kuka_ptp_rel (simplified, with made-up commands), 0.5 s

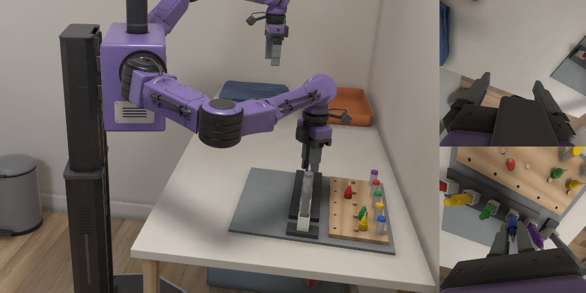R joints 80 59 100 101 48 113 -15, 513 -280 931, 0 0 -100, 33 -95 0, 20. L joints 143 43 47 97 -22 -103 70, 501 241 1102, 0 0 -100, 0 -100 0, 94. Torso joints 736. Base. Camera 115 -1522 1506, 11 92 -38, 99 -11 4

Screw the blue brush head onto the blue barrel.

R: PTP_REL {A1 -6.40, A2 -0.92, A3 7.82, A4 0.23, A5 -5.68, A6 4.51, A7 49.55}
R: GRIP(0.0)
L: PTP_REL {A1 -0.02, A2 0.03, A3 0.00, A4 0.04, A5 -0.06, A6 0.05, A7 0.00}
